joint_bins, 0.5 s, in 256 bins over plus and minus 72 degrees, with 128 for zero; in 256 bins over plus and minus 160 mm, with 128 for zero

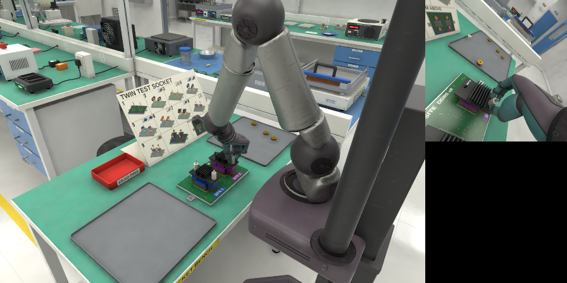R joints -39 29 -37 132 -41 36 131, 360 -93 89, -1 -4 -100, 0 -100 4, 12, tips 14 33 124, 24 60 125, 6 60 125, -10 43 56, -22 42 51. Torso joints 675. Base. Camera -96 616 680, 52 -67 -53, -79 -62 1

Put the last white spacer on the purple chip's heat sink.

141 120 124 113 134 139 105 80 128 123 128 128 133 128 128 133 128 128 126 134 128 128 133 128 128 128 128
